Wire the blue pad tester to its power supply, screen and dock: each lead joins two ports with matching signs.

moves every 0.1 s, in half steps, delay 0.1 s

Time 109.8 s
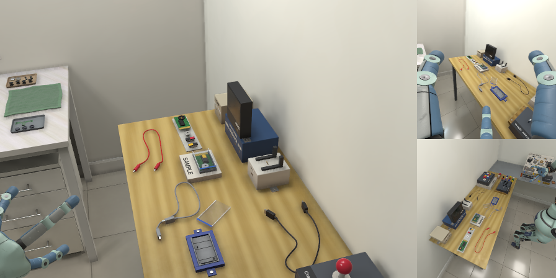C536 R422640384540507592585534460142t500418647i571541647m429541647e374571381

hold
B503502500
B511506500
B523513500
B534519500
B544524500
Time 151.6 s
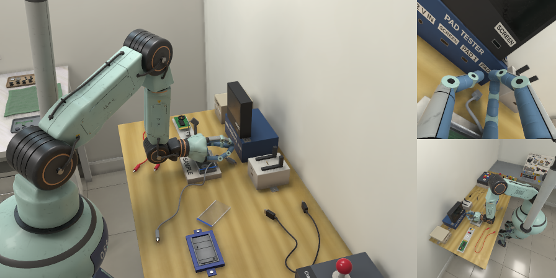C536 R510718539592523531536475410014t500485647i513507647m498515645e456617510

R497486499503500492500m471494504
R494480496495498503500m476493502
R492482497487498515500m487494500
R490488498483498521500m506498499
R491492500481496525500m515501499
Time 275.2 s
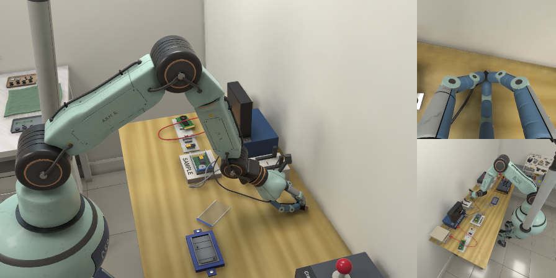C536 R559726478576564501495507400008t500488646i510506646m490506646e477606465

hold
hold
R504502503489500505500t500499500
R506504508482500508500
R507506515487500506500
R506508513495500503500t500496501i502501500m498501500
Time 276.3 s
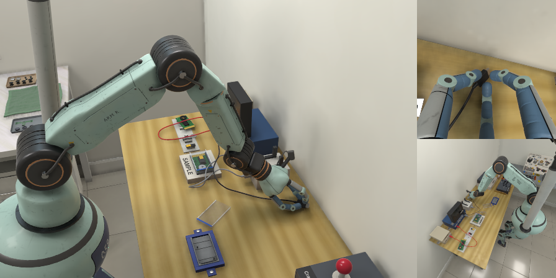C536 R561727481572569490495491401017t500481647i514508646m488509645e477607470

R503510505475500512500t500497499i503502500m492502501
R505508506474500510500i503501500
R504506505475500512500t500498499i503501500m493502501
R501506502482500508500t500501500
R499504498489500505500t500500501m493502502
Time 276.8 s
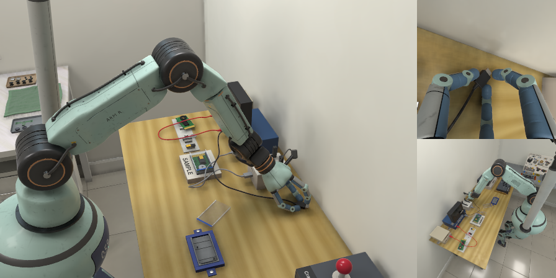C536 R561728481564572474497468405026t500478646i518510646m482511646e477611475

Rt500499501i500500499m497501501
Rt500502499i494496497m505497498
Rt500506497i489494495m510494496
Rt500508497i488493495m512492495
hold
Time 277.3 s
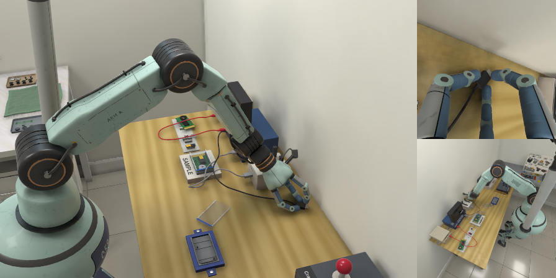C536 R561728481563572472497465406018t500481645i511506643m485510645e477612476

hold
Rm507491496
Rt500507498i498499500
R502500499
R501498497
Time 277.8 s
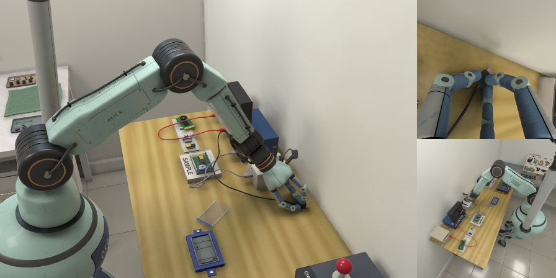C536 R561728481563572472498465406011t500482645i505503641m487511645e477612476

R500494496t500507497m506490496
R499484494t500505498i503502502m502491498
R497472493t500503499i506504504m498494500
R497474493i506504503m499494499
R498486496
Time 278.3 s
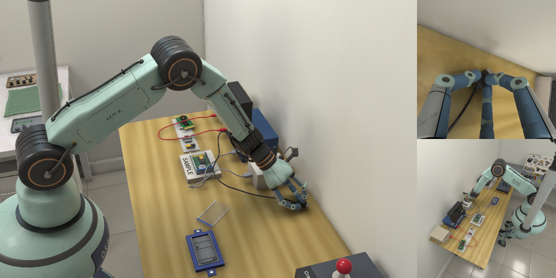C536 R561724480563572471497465406015t500481646i507504643m484510646e476608474

Ri502501500m503495498
hold
hold
R492480497
R482454495
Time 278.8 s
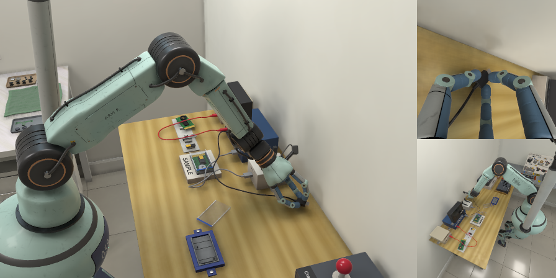C536 R560722479563572471497465406018t500481646i510506644m482509646e475606474

R471428494500498500500
R459412497500496500500t500503499m505496498
R448408507500492500500i499499500
R442414518498486501500t500504498i498499499m507495497
R436422528498484501500t500506497i497498498m507494496
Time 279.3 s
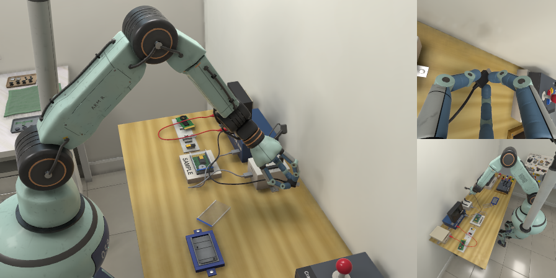C536 R548699480566571476504465406017t500481646i510506644m483509646e460586469

R429432537499484503500t500507497i496498498m508494496
R426456554499482503500t500507497i496498498m508492495
R424480569496482502500t500508497i496498498m509491495
R423494576496484502500
R425496577498484501500t500509496i498498499m509490495
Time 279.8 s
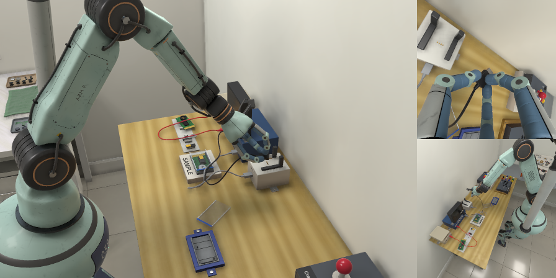C536 R529689496568572485519463409012t500482646i504503641m486510646e445575470

R426500579501482502500m508490495
R428506578499482503500t500507497i501500501m506490496
R433516578498484501500i502502502m504491497
R436526581498484501500t500505498i503502502m503491497
R439530582498484501500t500504499i505503503m501494499
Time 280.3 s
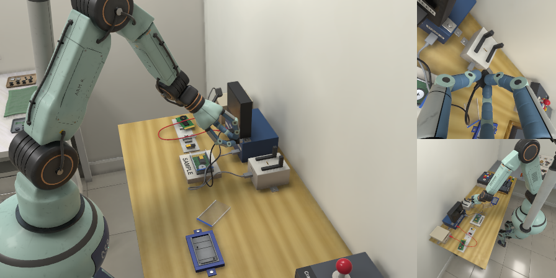C536 R509692517569572495533462414013t500481646i505503642m485510646e439575479

R440532583498482501500
R440532585501482502500
R448532586501482502500
R465532591498482501500i500500499m504494497
R485532595498482501500
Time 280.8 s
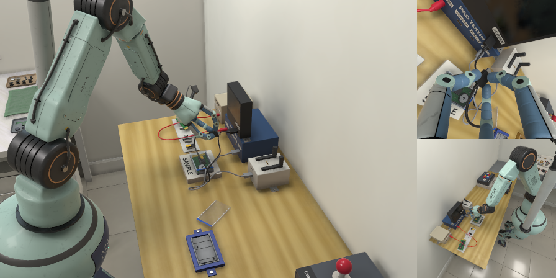C536 R495700541569572505546461421016t500481646i509505644m483509647e437582494

R504534598501482502500t500505497i498499499m506493496
R520540590501482502500t500506497i497499499m507492496
R540556567500484500500t500507496i496498498m508492495
R553568542500488500500t500508497i496498498m509491495
R541566523500492500500t500509496i496498498m510490494
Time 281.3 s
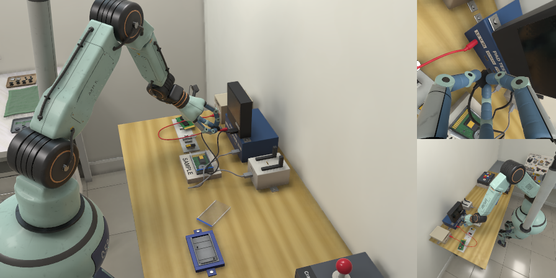C536 R502714562567573513557460428013t500481646i505503642m484510646e442597507

R523552507
R509530500i499499499
Rt501506498i503501502m505492497
Rt501504499i506503504m501494499
hold
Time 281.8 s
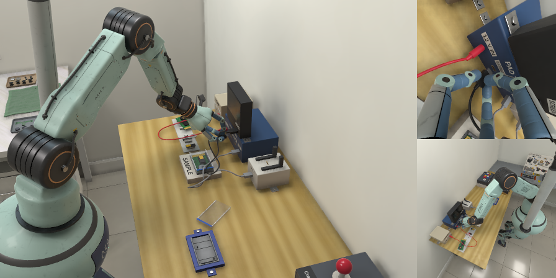C536 R505721563567573515558460429013t500481646i505503642m484510646e445603509

R502502499502502499500i504502502m502494498
R508502498507508501500
R513502499510512502500
R509500500507510501500
R503500501503504501500
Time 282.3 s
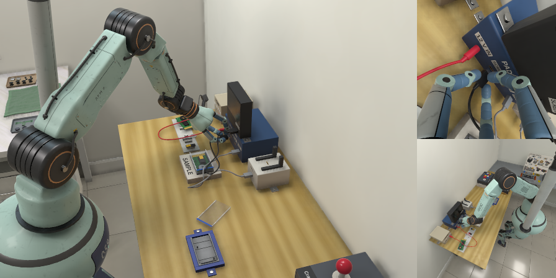C536 R507722563568572514554464424017t500481646i509505644m483509647e446603509

hold
hold
R501496502496496497500
R502494504492492497500
R504498503
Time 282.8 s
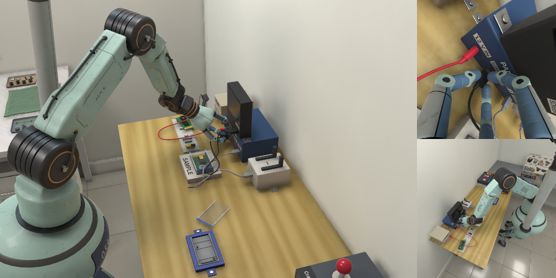C536 R507721563568572514555462426017t500481646i509505644m483509647e446603509

R504502500
R504502500
R504500500
Rm505495497
hold
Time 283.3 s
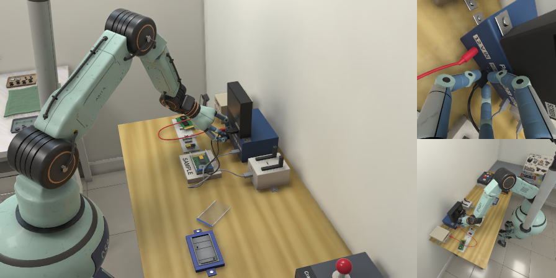C536 R508721563568572514556462427017t500481646i509505644m483509647e446604509

hold
R504502503i498499499m506494497
R506504504
R508504503499500498500t501505498
R509504500t501507497i497499498m508493496
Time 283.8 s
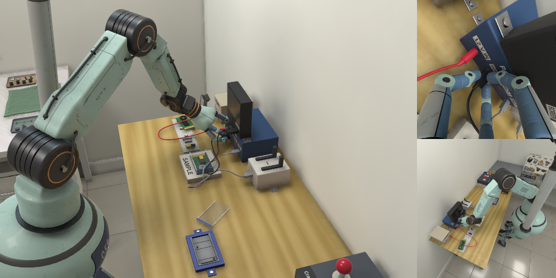C536 R508722564568572514556461427015t500481646i508504644m483509646e447604510

R509502500t501508496i496498497m510493494
R511500499502500499500t501509496i495497497m512492494
R512500501501500497500t501510495i495497497m513491493
R512500503t501511495i495497497m514490492
R513500505t501512495m514489492
